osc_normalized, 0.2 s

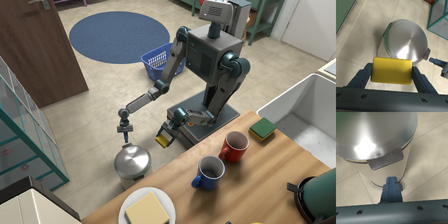R 729 -61 342, 32 59 -74, 88 -48 0, 0. L 577 205 552, 55 -9 -83, 22 -95 24, 79. Camera 939 760 1548, -39 -54 -74, -81 58 0

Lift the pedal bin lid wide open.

[0.015, 0.042, -0.046, 0.013, -0.005, 0.002, 1.00, 0.000, 0.000, 0.000, 0.000, 0.000, 0.000, -0.26]
